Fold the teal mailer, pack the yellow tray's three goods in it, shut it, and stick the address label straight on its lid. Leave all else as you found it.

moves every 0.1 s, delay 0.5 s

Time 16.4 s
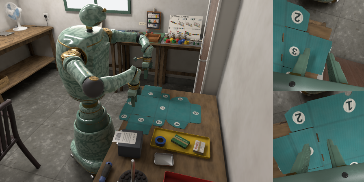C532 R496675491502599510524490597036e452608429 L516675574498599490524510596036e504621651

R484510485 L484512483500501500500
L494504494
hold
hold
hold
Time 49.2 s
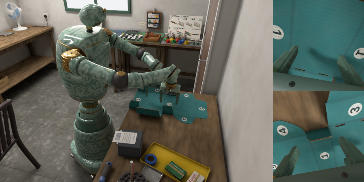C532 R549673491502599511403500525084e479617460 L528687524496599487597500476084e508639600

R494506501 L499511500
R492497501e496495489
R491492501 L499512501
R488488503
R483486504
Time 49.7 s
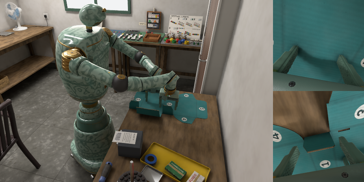C532 R548684492502599511403500525084e479623462 L528695524497599487597499475083e505644599

R478486506
R473488507
R470492508
R468497508
R468504508
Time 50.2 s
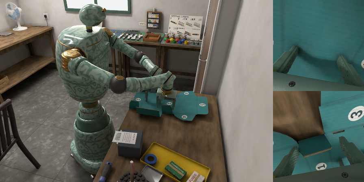C532 R544682493504599510403501525085e476621457 L528695524497599487597499475083e505644599

R471509507
R476514506500500503500
R481513504
R487497502
R489479502 L499512500500500501500
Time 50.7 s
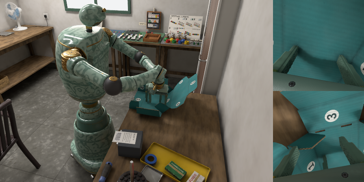C532 R531675496505599510403503525085e470618447 L528695524497599487597499475083e505644599

R472479507
R451493511
R446509511
R453518509
R472531506
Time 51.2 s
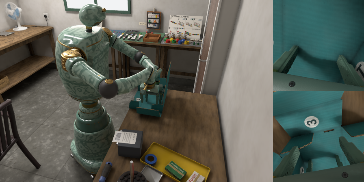C532 R519677499504599510403502525084e466618442 L528695524497599487597499475083e505644599

R490537502
R499527500
R500510500
hold
hold
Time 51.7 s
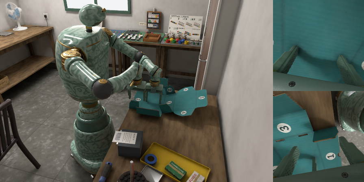C532 R498675504504599510403501525084e460616435 L528695524497599487597499475083e505644599

R502501499
hold
R503500498
R507500496
R511499495500499501500
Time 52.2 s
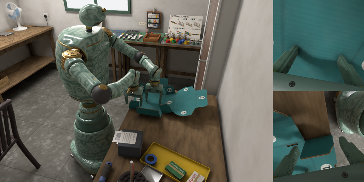C532 R495685505503599510403500525084e459623436 L528695524497599487597499475083e505644599

R512496497
R513491497500500500500
R515487496
R521484494499501497500
R527483493498501494500
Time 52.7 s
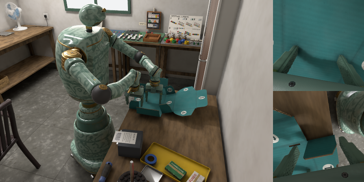C532 R497686504503599510403500525084e459622436 L528695524497599487597499475083e505644599

R531486491497501490500
R533489491496501487500
R533495491496502485500
R532501491496502484500
R528508492496502485500
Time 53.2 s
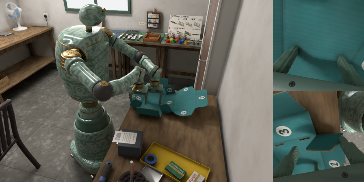C532 R503679502504599510403501525085e461619437 L528695524497599487597499475083e505644598

R523513494496501486500
R515514496497501490500 L499501500
L500481500
R502510499499500497500 L509463501
L526458506501500500500
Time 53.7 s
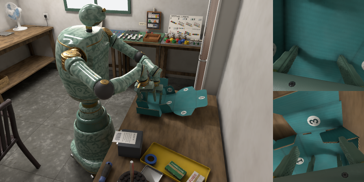C532 R519674498526597504407524526084e462617438 L528695524497599487597499475083e505644598

L540464510
L547470513502500500500
L546476519502500499500
L542483528
L535491537
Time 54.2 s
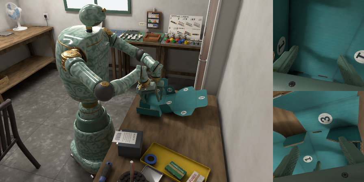C532 R523675498535594502410533526084e462619438 L530686524497599487597500475084e507640599

L526500544
L517504537
L508503519
hold
hold
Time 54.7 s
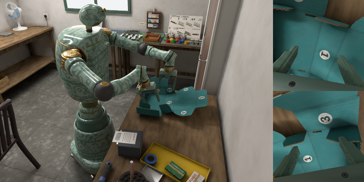C532 R523675498535594502409533526084e462619438 L552672535497599489597500475084e512628598

hold
hold
hold
L501502499
L502502499
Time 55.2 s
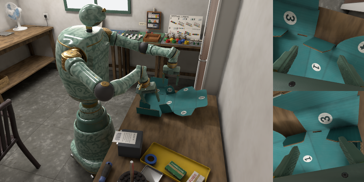C532 R523675498535594502409533526084e462619438 L558673547498599489597500475084e513628608

hold
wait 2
R501511498 L501509501
R500511498 L501517502501500500500
L500519502
L498515500
